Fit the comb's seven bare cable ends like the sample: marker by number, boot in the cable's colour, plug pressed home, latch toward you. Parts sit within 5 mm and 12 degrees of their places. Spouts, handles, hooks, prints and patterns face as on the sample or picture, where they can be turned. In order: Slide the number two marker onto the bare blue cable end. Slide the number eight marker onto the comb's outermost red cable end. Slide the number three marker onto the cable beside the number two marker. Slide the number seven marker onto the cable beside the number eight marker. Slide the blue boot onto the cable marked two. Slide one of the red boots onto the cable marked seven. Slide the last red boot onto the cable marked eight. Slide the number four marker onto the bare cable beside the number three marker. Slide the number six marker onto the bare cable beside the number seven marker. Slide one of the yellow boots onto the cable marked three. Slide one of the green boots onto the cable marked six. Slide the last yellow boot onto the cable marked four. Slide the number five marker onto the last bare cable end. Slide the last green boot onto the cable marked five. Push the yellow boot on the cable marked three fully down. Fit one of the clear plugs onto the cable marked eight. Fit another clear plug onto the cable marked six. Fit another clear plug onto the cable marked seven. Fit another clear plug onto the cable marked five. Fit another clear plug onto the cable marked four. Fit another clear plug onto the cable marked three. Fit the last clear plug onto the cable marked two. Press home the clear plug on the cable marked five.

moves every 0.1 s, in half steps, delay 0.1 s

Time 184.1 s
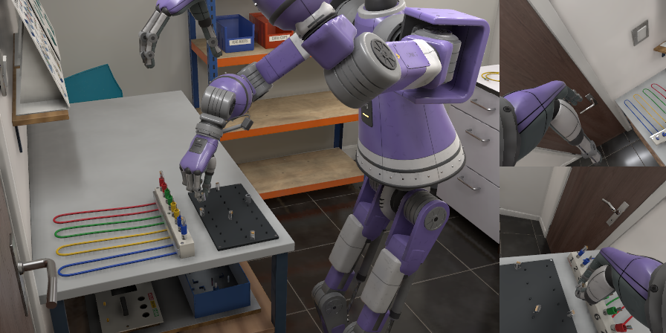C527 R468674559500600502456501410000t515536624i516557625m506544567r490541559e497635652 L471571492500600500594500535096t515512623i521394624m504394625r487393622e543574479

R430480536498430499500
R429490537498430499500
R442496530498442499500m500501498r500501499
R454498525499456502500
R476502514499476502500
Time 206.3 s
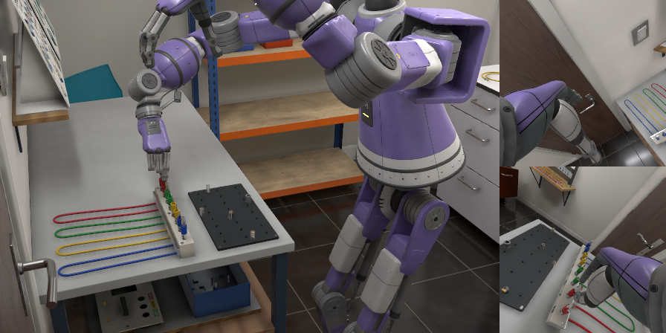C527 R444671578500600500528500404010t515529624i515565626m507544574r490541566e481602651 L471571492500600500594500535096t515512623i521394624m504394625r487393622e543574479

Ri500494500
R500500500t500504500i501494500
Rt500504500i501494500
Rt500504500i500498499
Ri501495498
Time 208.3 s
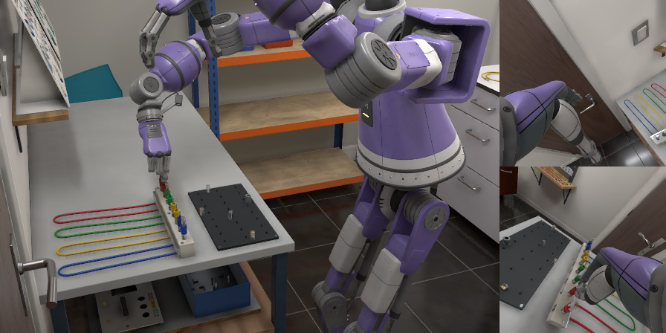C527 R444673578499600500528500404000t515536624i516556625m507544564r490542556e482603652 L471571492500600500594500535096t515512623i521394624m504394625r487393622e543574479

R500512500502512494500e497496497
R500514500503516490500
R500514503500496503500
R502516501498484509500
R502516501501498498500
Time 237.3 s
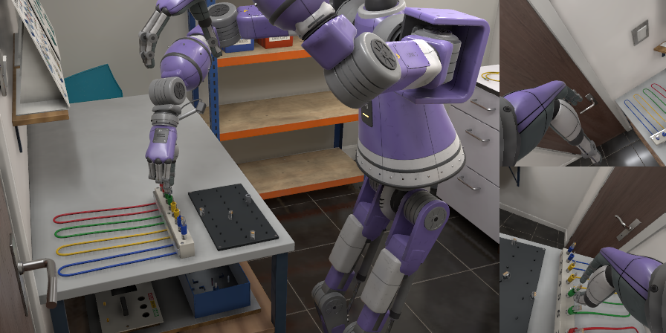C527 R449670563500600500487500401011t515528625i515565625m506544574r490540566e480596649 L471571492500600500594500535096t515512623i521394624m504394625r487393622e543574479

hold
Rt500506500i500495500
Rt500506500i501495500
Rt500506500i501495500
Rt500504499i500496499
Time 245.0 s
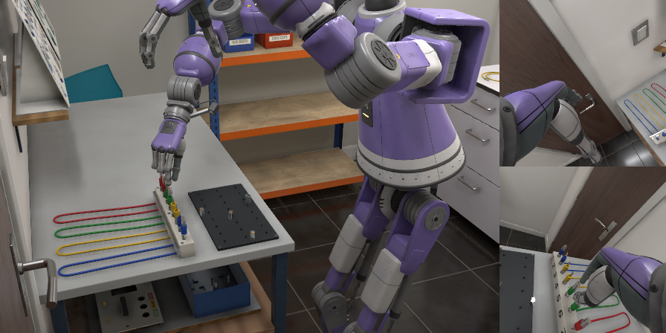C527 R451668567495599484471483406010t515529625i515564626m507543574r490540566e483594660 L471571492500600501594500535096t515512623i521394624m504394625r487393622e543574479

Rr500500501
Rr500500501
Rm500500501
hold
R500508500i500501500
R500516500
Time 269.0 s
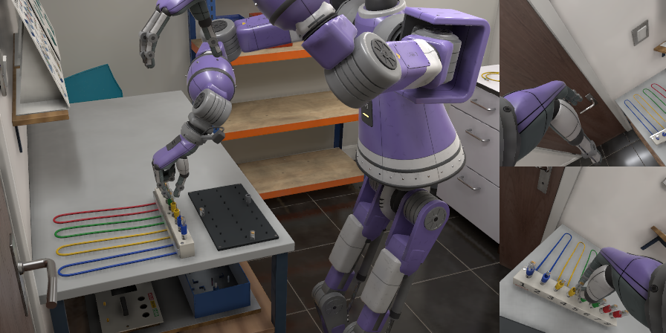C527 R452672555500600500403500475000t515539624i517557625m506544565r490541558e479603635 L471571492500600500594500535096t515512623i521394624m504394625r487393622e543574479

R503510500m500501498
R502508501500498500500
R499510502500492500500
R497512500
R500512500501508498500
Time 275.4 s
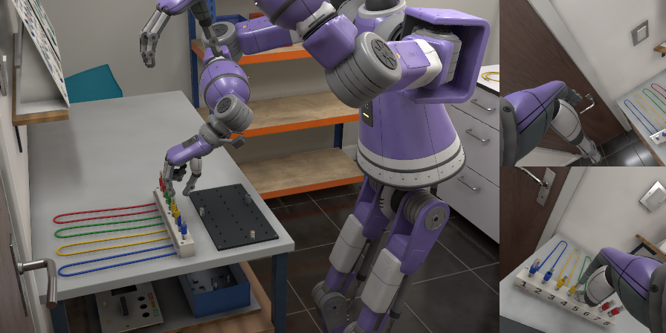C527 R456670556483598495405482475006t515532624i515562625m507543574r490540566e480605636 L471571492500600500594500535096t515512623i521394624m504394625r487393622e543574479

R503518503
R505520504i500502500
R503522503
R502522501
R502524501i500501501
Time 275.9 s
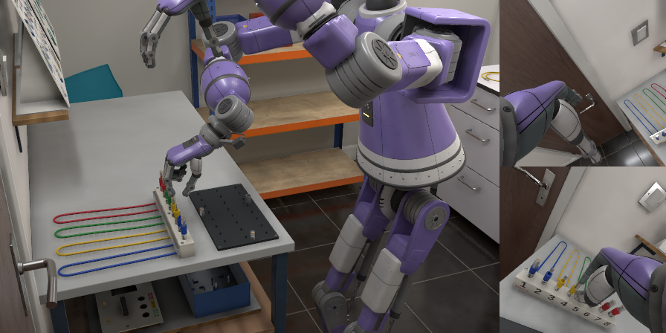C527 R456671556482598495405481476006t515532624i515562625m507543574r490540566e480606636 L471571492500600500594500535096t515512623i521394624m504394625r487393622e543574479

hold
R503524503i499502502
hold
R503526503i499503502
hold
R503524503
R502514501
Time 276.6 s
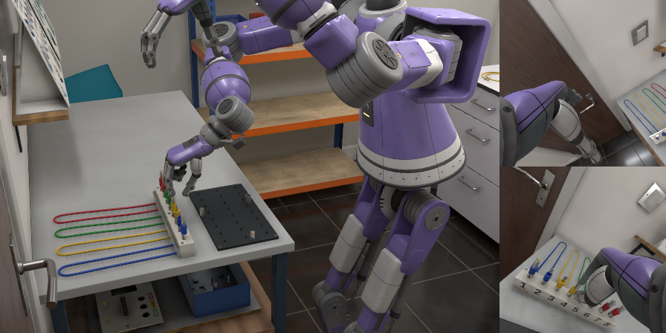C527 R456671556481598494405480476006t515532624i515561626m507543574r490540566e480606636 L471571493500600500594500535096t515512623i521394624m504394625r487393622e543574479

R499502502i500503500
R497490500i500503500
R497482500
Ri500499500
R502496501
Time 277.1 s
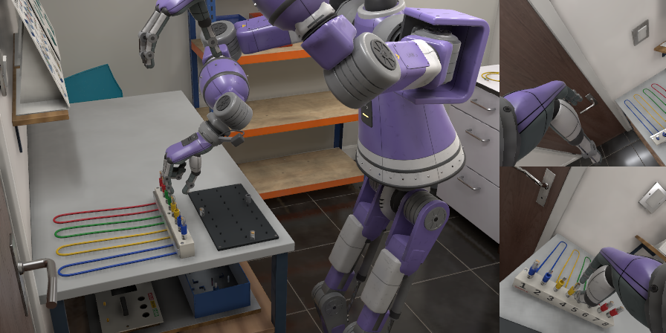C527 R456668556483598496405483476008t515532624i515565626m507543574r490540566e479605637 L470571492500600500594500535096t515512623i521394624m504394625r487393622e543574479

hold
hold
hold
hold
hold
hold
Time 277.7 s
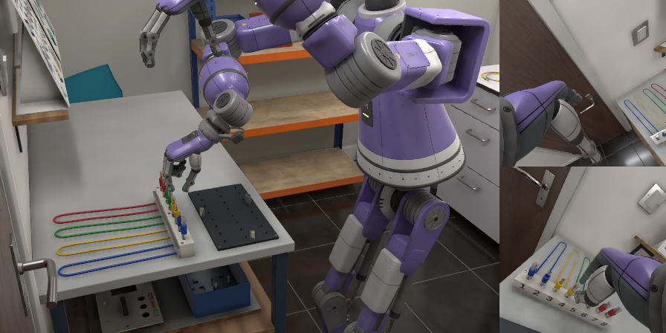C527 R456668556483599496405483475007t515532624i515563626m507543574r490540566e479604637 L471571492500600500594500535096t515512623i521394624m504394625r487393622e543574479

hold
R497504500500470497500t501499500e499484527
R494504501502440494500
R492502501503430493500t500499500
R493502499503430493500e501460537
R493502499505428494500
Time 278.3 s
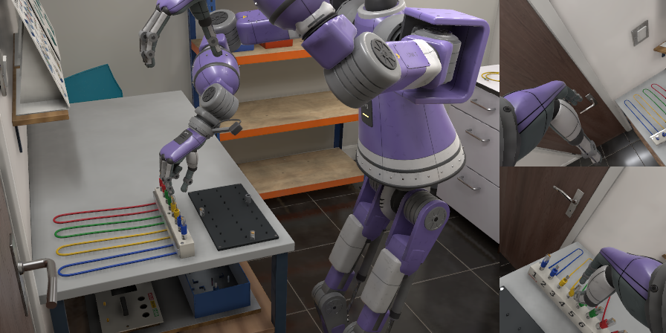C527 R455669556490599493422487439008t515531624i515563626m507543574r490540566e479600645 L471571493500600500594500535096t515512623i521394624m504394625r487393622e543574479

R491500498505428494500
R491500498504446495500
R494498498501464498500
R498500499503470497500
R497500500504474498500
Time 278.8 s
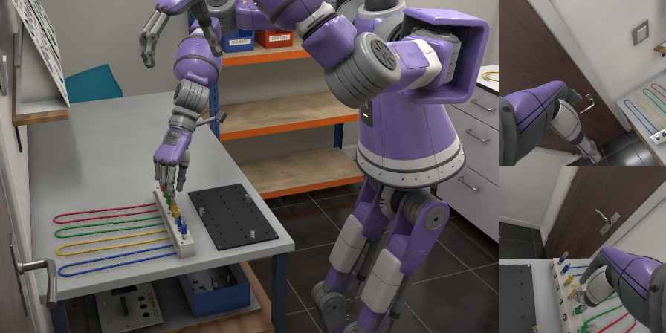C527 R454669555497600493461493408008t515531624i515563626m507543574r490540566e478586644 L471571492500600500594500535096t515512623i521394624m504394625r487393622e543574479

R494500501503474500500e498478477
R494502498503470500500
R497502497504462498500
R498500499504456498500e505582519
R496502499506450499500
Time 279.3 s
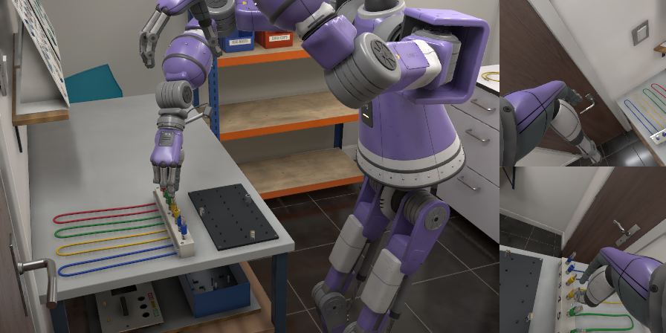C527 R453669555500600496490496401008t515530624i515563626m507543574r490540566e478587642 L471571492500600500594500535096t515512623i521394624m504394625r487393622e543574479

R494504498507440501500
R498508496504446501500
R500516497502472501500
R500522500
R500526503500498500500
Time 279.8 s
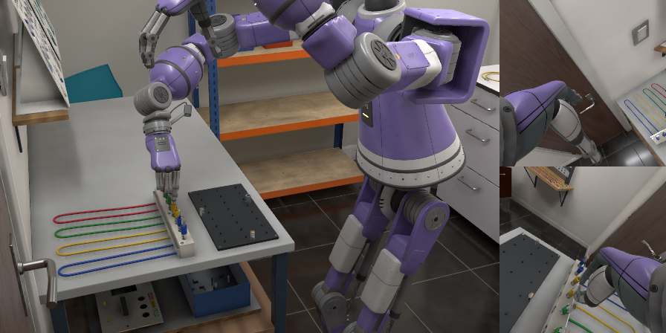C527 R452671554500600500528500404008t515530624i515563626m507543574r490540566e478600636 L471571492500600500594500535096t515512623i521394624m504394625r487393622e543574479

R500522500t500505500i501493499
R500512500
hold
Ri500499500
Rt500504499i500496499
Rt501508497i501491497m500500497r500501498
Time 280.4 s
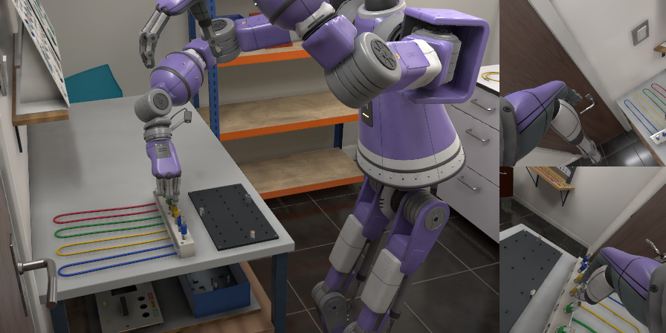C527 R452675554500600500529500404002t515534624i516559626m507543574r490540566e479603635 L471571492500600500594500535096t515512623i521394624m504394625r487393622e543574479

Rt501512496i502487495r500500497
Rt501511496m500500497
Ri502487496m500500497r500500497
Rm500500497r500500497
Rm500500497
Rm500500497r500500497
hold
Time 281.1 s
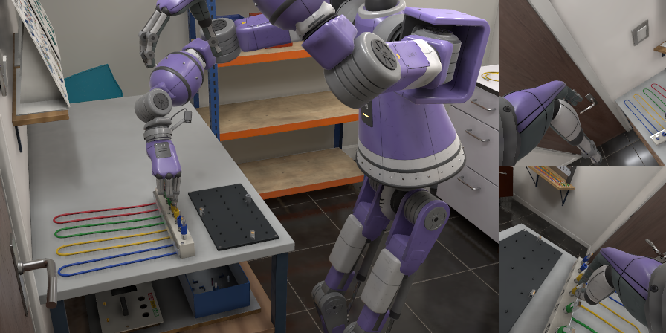C527 R452675554500600500529500404000t515536624i516557626m507544568r490540561e479603635 L471571492500600500594500535096t515512623i521394624m504394625r487393622e543574479

Ri502488495m500500497r500501497
hold
hold
R499496502500500503500m500501498r500501499
R499492502499500504500t501515495i503484494
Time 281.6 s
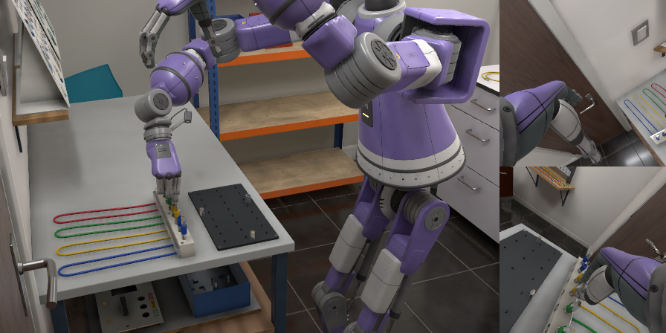C527 R452675554500600500529500404000t515536624i516557625m507544565r490541557e479603635 L471571492500600500594500535096t515512623i521394624m504394625r487393622e543574479

R499494502497494507500t501516495i503482493r500501499
R500498500497492507500t501516494r500501499
R500502500501506498500
R500506500503518490500
R500508500501504498500
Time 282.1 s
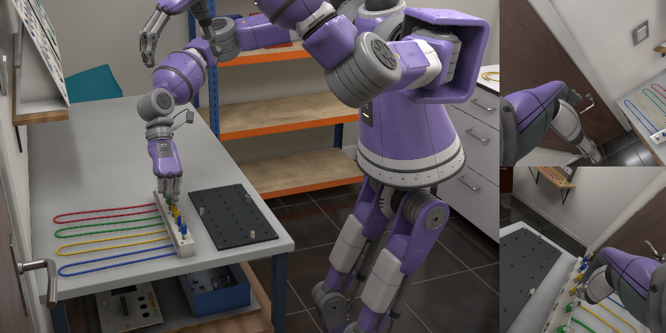C527 R452675555497600499529500404000t515537624i516557625m507545563r490543556e479603637 L471571492500600500594500535096t515512623i521394624m504394625r487393622e543574479

R500510500498486509500
R499510502499492502500
R499508502502508491500
R499502502503508493500
R499494502503498497500
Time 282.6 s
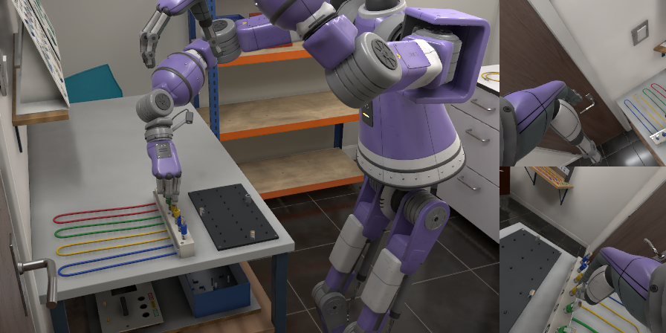C527 R452675554500600499526499404000t515536624i516556625m507545563r490543556e479603636 L471571492500600500594500535096t515512623i521394624m504394625r487393622e543574479

hold
R500496500
Re498490499
hold
hold
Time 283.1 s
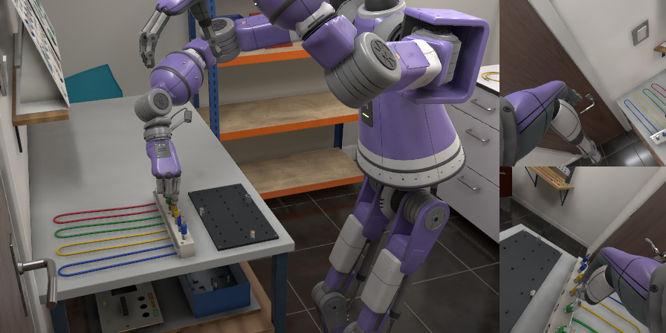C527 R452675554501600500528500404000t515536624i516557625m507545563r490543556e479603636 L471571492500600500594500535096t515512623i521394624m504394625r487393622e543574479

R499502502500492500500t503518494i504480491
R499508502500488500500t502519493i504479490
R499510502500504500500t502519493
R502512501500520500500
R502512501500506500500
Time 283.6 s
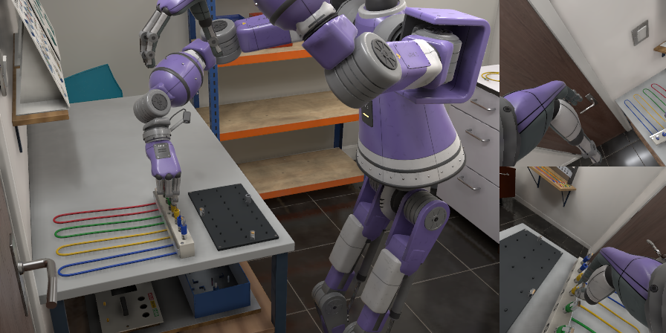C527 R452675554500600500528500404000t515536624i517556625m507545563r490543556e479603635 L471571492500600500594500535096t515512623i521394624m504394625r487393622e543574479

R500514503502486501500
R500514503502492501500
R500514503501508498500
R502514504501508498500
R502514504501498498500
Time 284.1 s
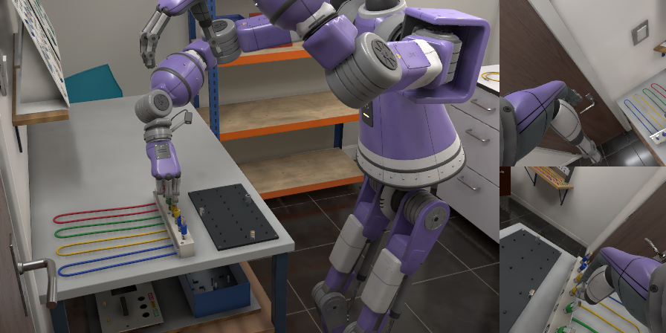C527 R452675554500600500527499404000t515536624i517556625m507545563r490543556e479604635 L471571492500600500594500535096t515512623i521394624m504394625r487393622e543574479

R500506503
R500500503
R500498503502500501500
hold
hold
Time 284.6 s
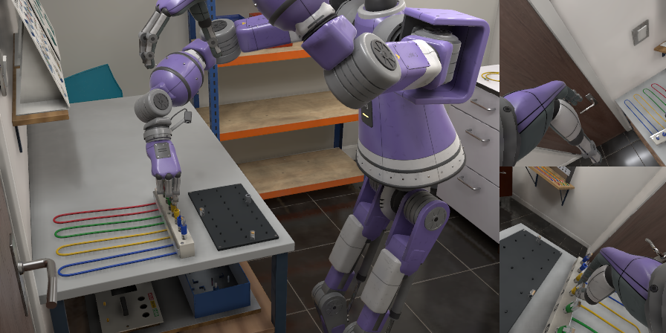C527 R452675554500600500528500404000t515536624i517556625m507545563r490543556e479603636 L471571492500600500594500535096t515512623i521394624m504394625r487393622e543574479

Rt504520493
Rt503515495i502484494
Rt501505498i501494498
Rt500499500i500500499
Rt500498500i500501500
Rt500498500i500501500
Rt500497500i500501500
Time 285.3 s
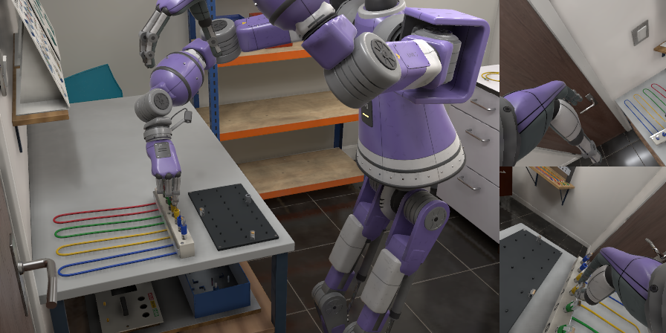C527 R452675555500600500528500404003t515535624i517560626m507545563r490543556e479603636 L471571492500600500594500535096t515512623i521394624m504394625r487393622e543574479

Ri500501499
Rt500497500
hold
Rt499496500
R500498500
R500486500t499495501
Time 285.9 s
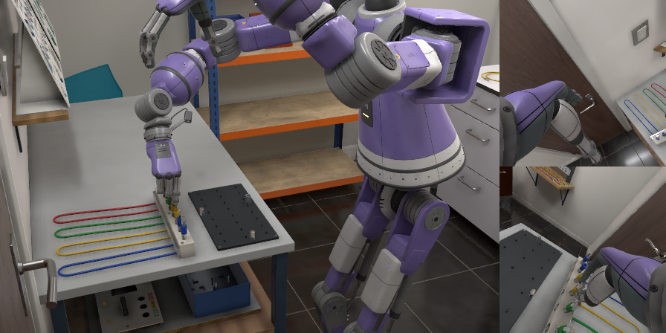C527 R452675555500600500528500404003t515534623i517560625m507545563r490543556e479603636 L471571492500600500594500535096t515512623i521394624m504394625r487393622e543574479

R505472504500498500500e497478510
R528472520500486500500t500498501e499476527
R555486537498474499500t500501500i499501500m500499502r500499502e503488544
R563516543498466499500t501501500m500499505r500499505
R560542541501462498500i499502501m500498507r500499506
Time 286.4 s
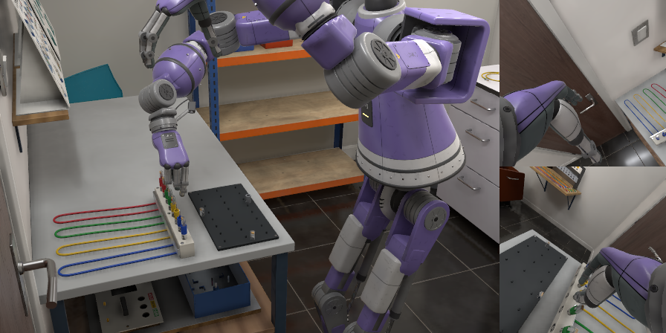C527 R458670559500600500538500407008t514530624i517561625m507544564r490543556e479599641 L471571492500600501594500535096t515512623i521394624m504394625r487393622e543574479

R544546528501468498500i499501500m500498505r500499506
R527532517500480500500i499501500m500499504r500499505
R512516507500490500500i499500500r500499504
Rm499500502
Rm499501502
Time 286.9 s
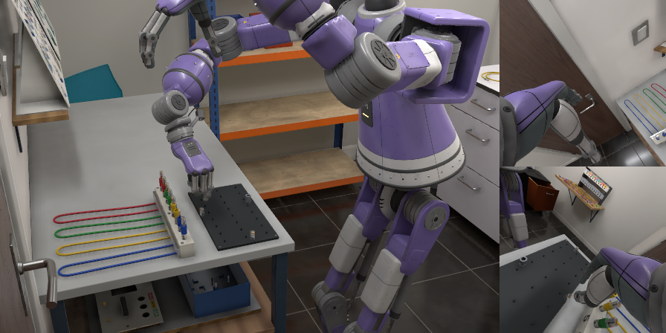C527 R468678566500600500558500418007t515531624i516563625m507542571r490541564e480604645 L471571492500600500594500535096t515512623i521394624m504394625r487393622e543574479

hold
hold
Rm500501502
hold
R500498500
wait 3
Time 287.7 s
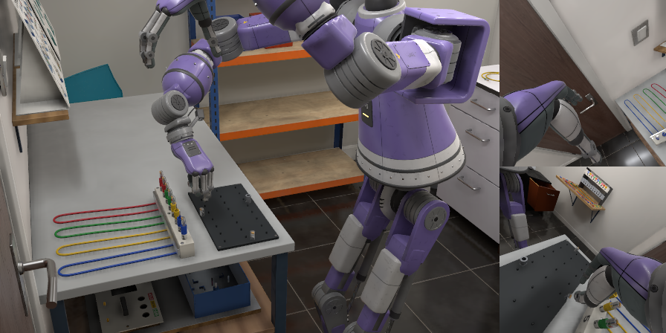C527 R468678566500600500559500419008t515531624i515563625m506543574r490540566e480604645 L471571492500600500594500535096t515512623i521394624m504394625r487393622e543574479

R499516504500502500500
R498532509500504500500
R497546510e504520498
R497548510500502500500e505520494
R501540506
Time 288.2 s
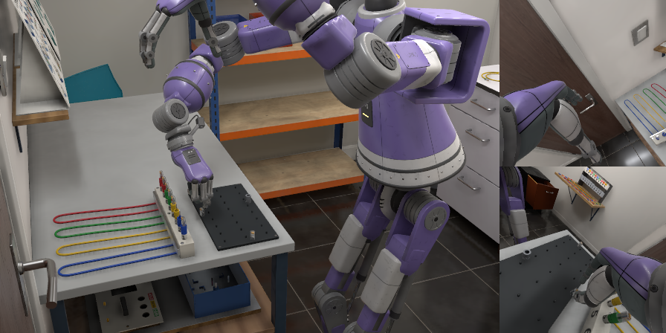C527 R468686567500600500557500418008t515531624i515563625m506543575r490540566e481607645 L471571492500600500594500535096t515512623i521394624m504394625r487393622e543574479

R499526502
R500514500
R500504500
hold
Rt500504500i500495500
hold
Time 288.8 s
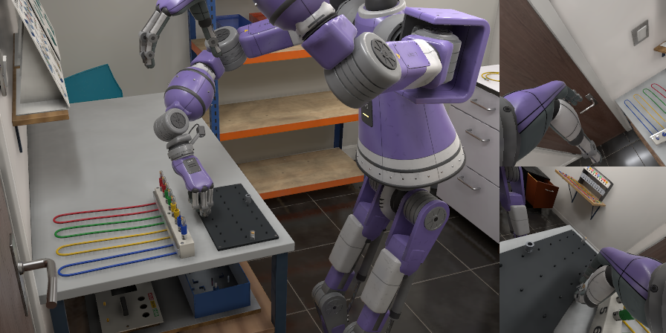C527 R468691568500600500557500418008t515531624i515563625m506543575r490540566e482611644 L471571492500600500594500535096t515512623i521394624m504394625r487393622e543574479

Ri501495500
Rt500503500i501495500
Rt500503500i501495500
Rt500502499i500497498m500500499
Rt501507498i501492497m500500497r500500498
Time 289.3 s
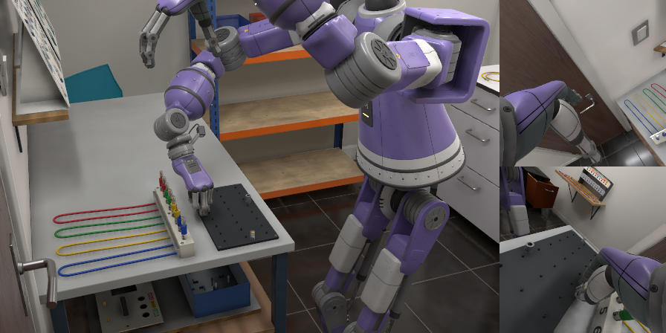C527 R468691568500600500557500418001t515534624i516557626m506544575r490540566e482611644 L471571492500600500594500535096t515512623i521394624m504394625r487393622e543574479

Rt502512496i502488495r500500497
R500492500i502489496m500500497
R500476500t502513496i502489496m500500497r500500497
R497452495500506500500t501513496m500500497r500500497
R492428488500514500500m500500497
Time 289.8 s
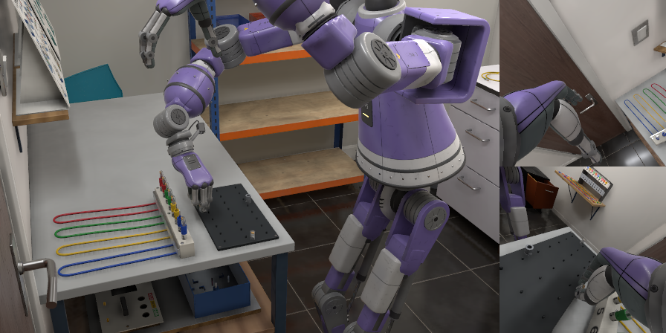C527 R468687568500600500556500417000t515535624i516556625m506544570r490540562e482609644 L471571492500600500594500535096t515512623i521394624m504394625r487393622e543574479

R483420473500522500500t501512496m500500497r500500497e488450506
R471424453500526500500e487452482
R462446436500526500500t502512496m500500497r500501497e487472456
R455468425500524500500e489488437
R462492433500520500500m500500497e492500437
